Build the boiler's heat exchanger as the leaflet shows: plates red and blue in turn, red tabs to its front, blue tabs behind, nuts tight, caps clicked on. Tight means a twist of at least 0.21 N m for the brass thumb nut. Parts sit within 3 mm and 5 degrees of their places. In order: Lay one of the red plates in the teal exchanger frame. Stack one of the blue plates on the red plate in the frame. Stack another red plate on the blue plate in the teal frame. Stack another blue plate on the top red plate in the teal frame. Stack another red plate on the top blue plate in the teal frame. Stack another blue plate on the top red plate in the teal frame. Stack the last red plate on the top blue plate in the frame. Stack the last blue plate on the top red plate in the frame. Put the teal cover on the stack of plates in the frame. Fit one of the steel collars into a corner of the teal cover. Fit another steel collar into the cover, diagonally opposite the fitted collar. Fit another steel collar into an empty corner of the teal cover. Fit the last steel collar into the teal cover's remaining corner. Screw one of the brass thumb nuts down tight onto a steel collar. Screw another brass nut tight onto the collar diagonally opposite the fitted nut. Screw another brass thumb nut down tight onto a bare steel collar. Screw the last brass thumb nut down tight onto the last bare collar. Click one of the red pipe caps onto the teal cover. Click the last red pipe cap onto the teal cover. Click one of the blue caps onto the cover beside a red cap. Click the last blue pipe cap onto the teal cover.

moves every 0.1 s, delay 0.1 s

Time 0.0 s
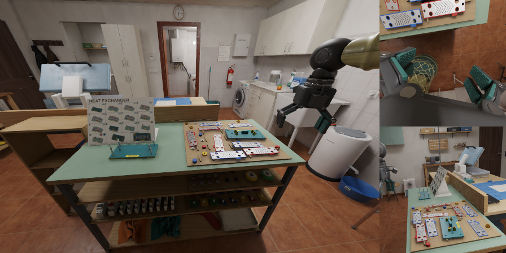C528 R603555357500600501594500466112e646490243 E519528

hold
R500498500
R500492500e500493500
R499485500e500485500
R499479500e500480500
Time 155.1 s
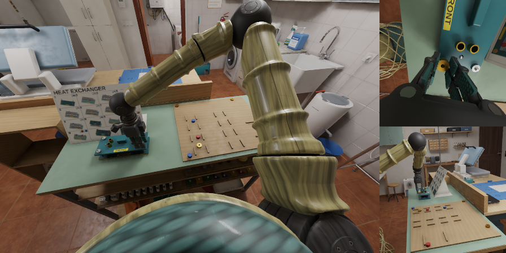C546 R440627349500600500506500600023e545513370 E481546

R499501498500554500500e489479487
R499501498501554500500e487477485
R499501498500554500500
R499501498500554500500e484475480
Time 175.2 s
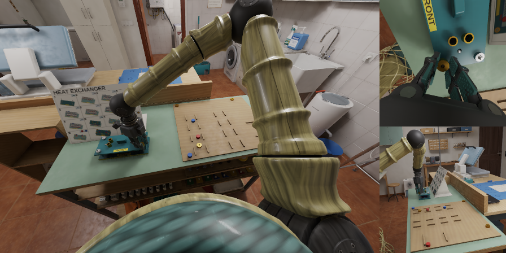C546 R441628349500600500542500591023e544510369 E481546

R499501499501554500500e487477484
R499501498501554500500
R499501498500554500500e483475479
R499501498500554500500e482476479
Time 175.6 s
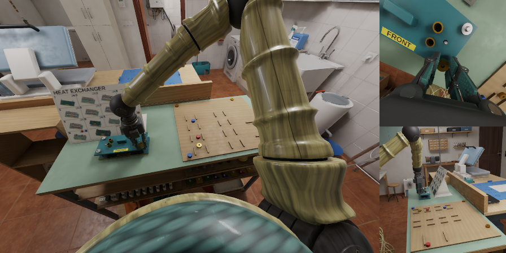C546 R440628349500600500595500531023e538500362 E481546

R499501498500554499500e480475477
R499501498500554499500e477474473
R499501498500555499500e476475471
R499501498501555499500e474476469
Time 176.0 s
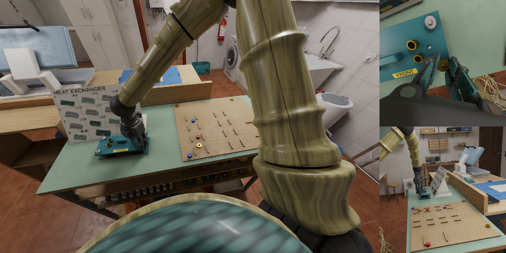C546 R440628350500600500587500451023e530489351 E481546

R499501497501554499500
R499501497500552500500e472478466
R499501497500541500510e478485474
R499501497500502500508e497500499
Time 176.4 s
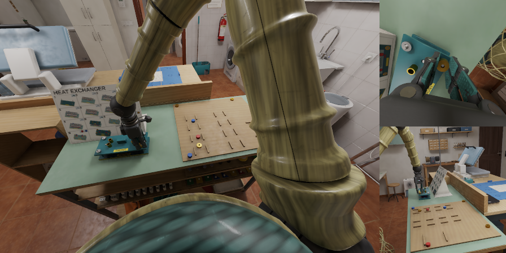C546 R441628350500600500526500403023e519479338 E481546

R500501498500464500500e517513522
R501500501500448500500e526520532
R501499501500445500500e527524534
R499499500500446500500
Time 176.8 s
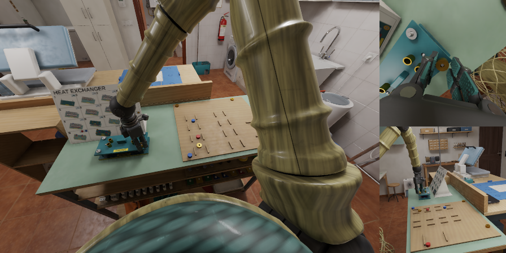C546 R440628349500600500570500428031e523483343 E481546

R499500500500446500500e523526529
R500501500499446500500
R501501501499446500500e520528526
R500500500500446500500e518527524
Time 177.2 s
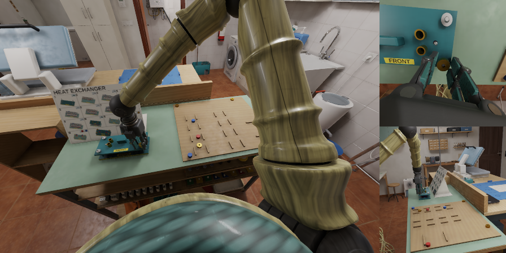C546 R440628349500600500600500503031e534494356 E481546

R499500499500447500500
R499500500500447500500e513525518
R500500500500446500500
R501500500499446500500e512524515
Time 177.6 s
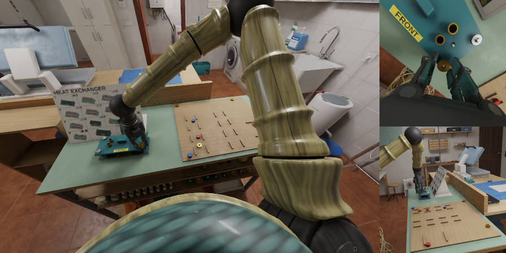C545 R440628349500600500566500575031e541505365 E481546

R500500500499446500500e511524515
R499500500500447500500e509522513
R500500500500448500500
R500501500500449500500e507519509
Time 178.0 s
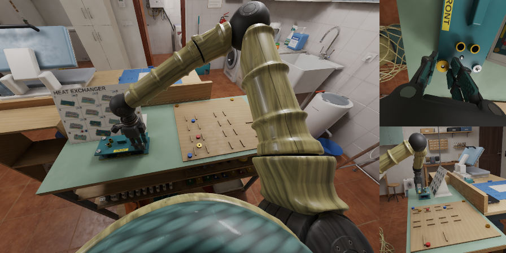C546 R440628349500600500490500600031e546515371 E481546

R499500500500449500500e506520510
R500500500500449500500
R500500500500449500500e505516507
R500500499500448500500e505518507
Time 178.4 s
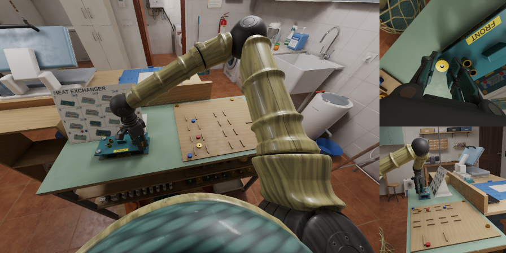C546 R440628349500600500423500563031e548523375 E481546

R500500500500448500500e503517506
R500500500500449500500e504516506
R500501499499449499500
R500500500500449500500e503512504
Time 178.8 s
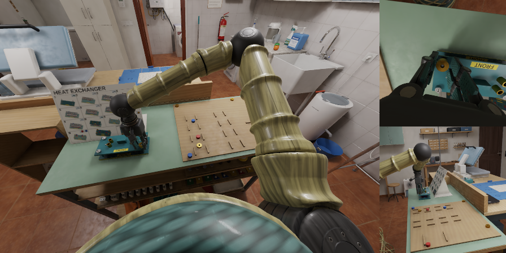C546 R441628349500600500401500490031e551530378 E481546

R500500500500449500500e504515505
R500500500500448500500
R499500500499448500500e503512504
R500500499500449499500e502514504
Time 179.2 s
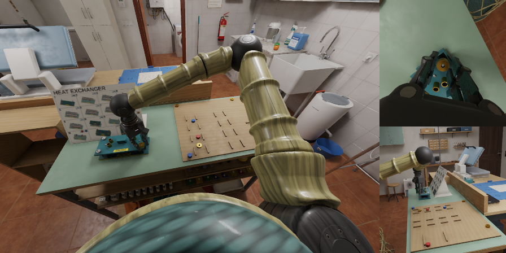C546 R440628349500600500437500422031e552536380 E481546

R500500500500449500500
R500500500500457500500e503509503
R500500500500477500500
hold
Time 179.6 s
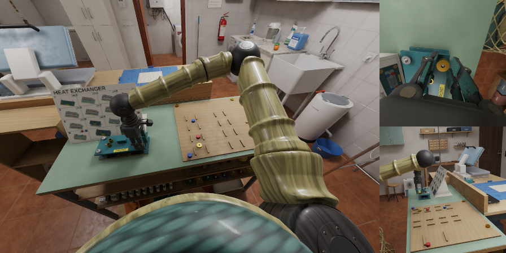C546 R440628349500600500500500400031e553541382 E481546

hold
R500500499500500500500
hold
R500499500500508500488
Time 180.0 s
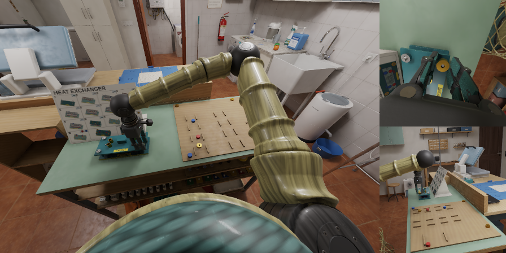C546 R441628349500600500502500400031e553541382 E481546

R499499500500529500500e498494498
R499500500500545500500e497490497
R499500500500551500500e497489497
R499500500500552500500e498489497
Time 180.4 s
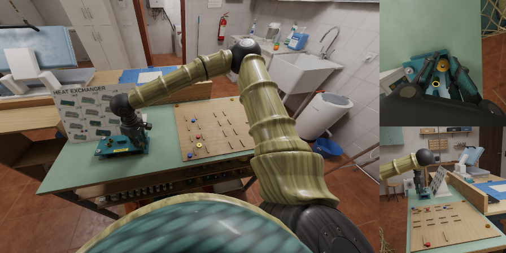C546 R440628349500600500455500411024e552539381 E481546

R499500500501552500500e497488496
R499500499501552500500e497487496
R499500499501552500500e496488496
R499500499501552500500
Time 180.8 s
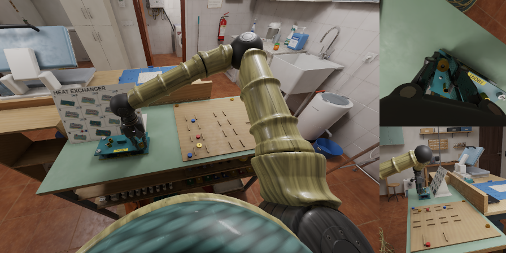C546 R440628349500600500405500470024e551534379 E481546

R499500499500551500500e495484494
R499500499500551500500e496486495
R499500499500552500500e495486494
R499500499501552500500e494484493
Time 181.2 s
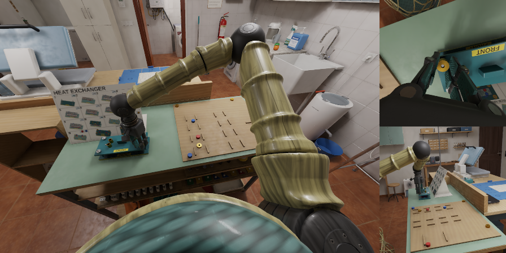C546 R440628349500600500411500546023e550528377 E481546

R499500499501552500500
R499500499500552500500e494483492
R499500499500552500500e494484492
R499500499500552500500e493482491
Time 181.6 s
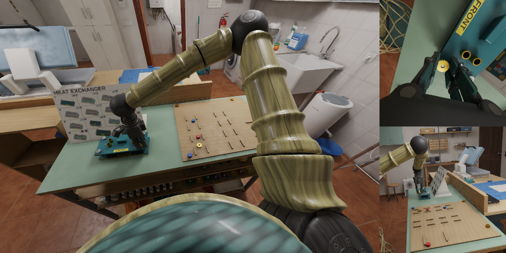C546 R441628349500600500470500596023e547520374 E481546

R499500499500546500500
R499500499500535500500e494487493
R499500499500525500500
R499500499500518500500
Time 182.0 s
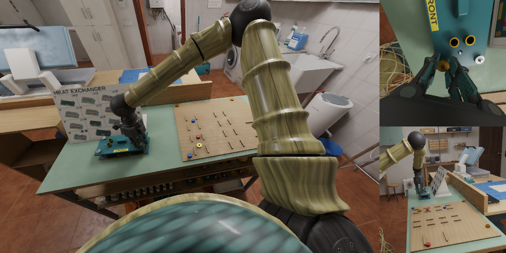C546 R441628349500600500531500595023e545513370 E481546

R499500499501514500500e497495497
R499500499501513500500
R499500499500513500500
R499500499500513500500
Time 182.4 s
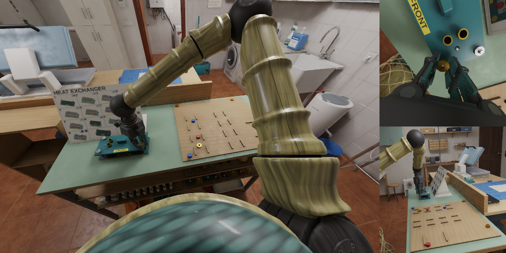C546 R440628349500600500552500586023e543510368 E481546

R499500499500513500500
R499500499500513500500e498497498
R499500499500513500500
R499500499500513500500
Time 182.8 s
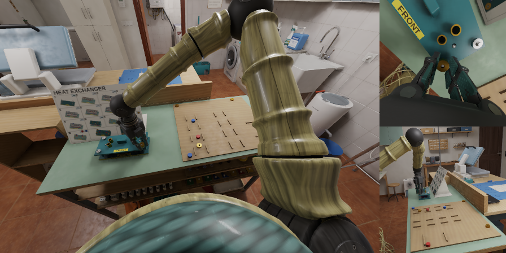C546 R441628349500600500568500574023e542508367 E481546

R499500499500513500500
R499500499500513500500
R499500499500513500500e497496497
R499500498500513500500
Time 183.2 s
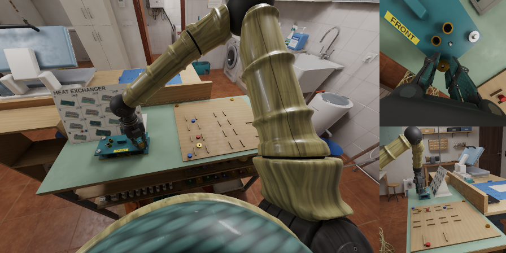C546 R441628349500600500581500559023e540505365 E481546

R499500498500513500500
R499500498500513500500
R499500498500513500500e497496497
R499500498500513500500
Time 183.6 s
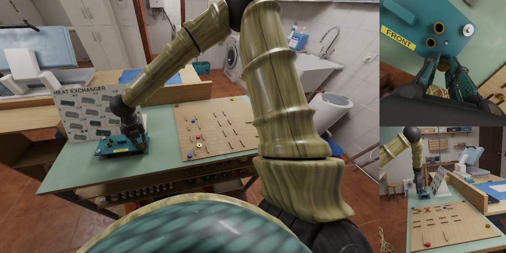C546 R441628349500600500591500541023e539502363 E481546

R499500499500513500500
R499500498500513500500
R499500498500513500500e497495496
R499500498500513500500
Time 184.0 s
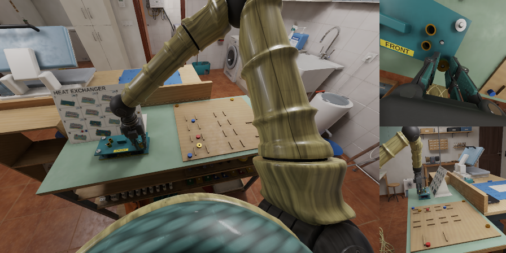C546 R441628349500600500598500522023e537500361 E481546

R499500498500513500500
R499500498500512500500
R499500498500512500500e497496496
R499500498500513500500
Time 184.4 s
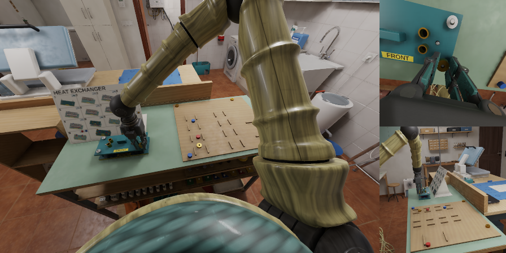C546 R441628349500600500600500503023e536497359 E481546

R499500498500513500500
R499500498500513500500
R499500498500513500500
R499500498500513500500e496496496
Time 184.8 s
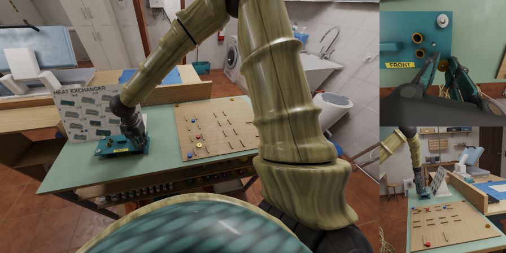C546 R441628349500600500599500483023e534494356 E481546

R499500498500513500500
R499500498499513500500
R499501498499513500500
R499501498500513500500
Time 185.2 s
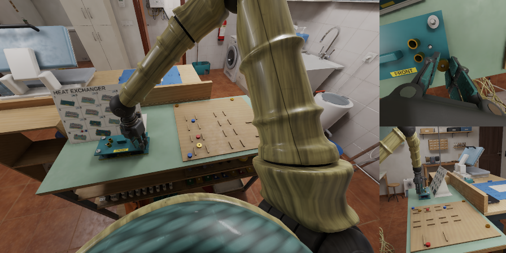C546 R441628349500600500593500464023e532492354 E481546

R499501498500513500500e495495495
R499501498500513500500
R499501498500513500500
R499501498500513500500
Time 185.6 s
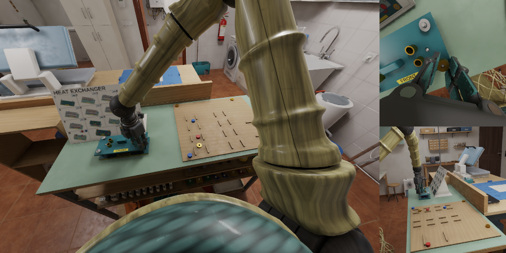C546 R440628349500600500584500446023e529489351 E481546

R499501498500513500500
R499501498500513500500e496496495
R499501498500513500500
R499501498500512500500
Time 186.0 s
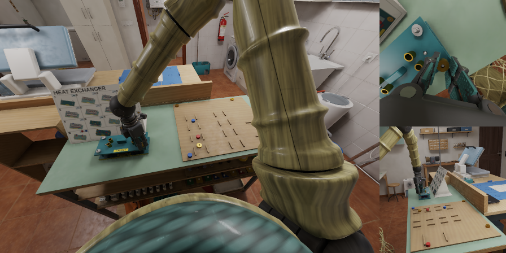C546 R441628349500600501571500430023e527486348 E481546

R499501498500512500500
R499500498499513500500
R499500498499512500500
R499500498500508500500
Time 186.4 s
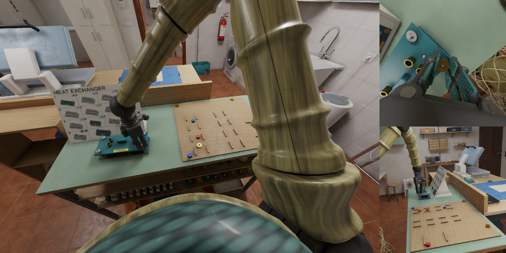C546 R441628350500600500557500418024e524484344 E481546

R499500498500505500500
R499500498500505500500e500500500
R499500498500505501500
R499500498499505501500
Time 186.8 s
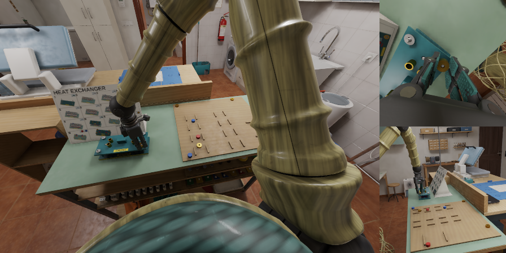C546 R441628349500600501550500414024e523483343 E481546

R499500498499505500500
R499500498500505500500
R499500498500505500500
R499500498499505500500
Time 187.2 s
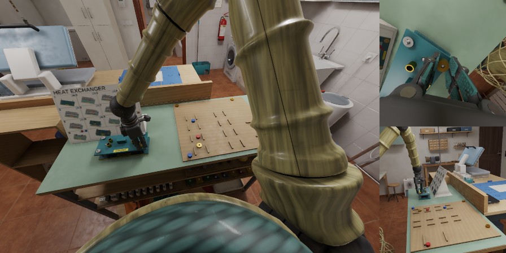C546 R441628349500600501545501410024e522482342 E481546

R499500497499505500500e495496495
R499500497500506500500
R499500499500500500500
hold
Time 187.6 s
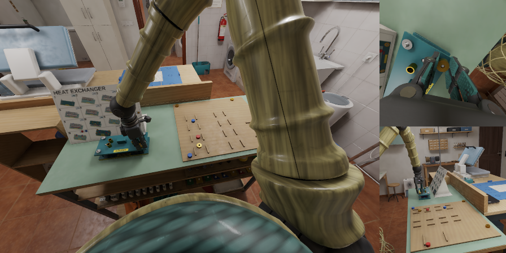C546 R441628350500600501539501408025e520481340 E481546

hold
hold
hold
R500500500500500500500
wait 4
R500500500500500500510
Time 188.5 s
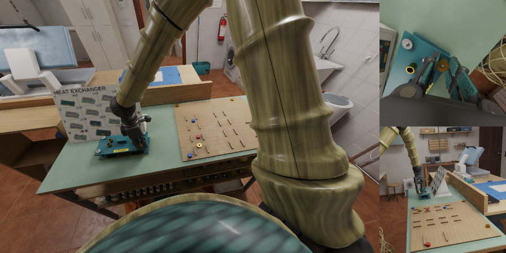C546 R441628350500600501541500409024e521481340 E481546

R500500500500500500508
hold
hold
R499495499
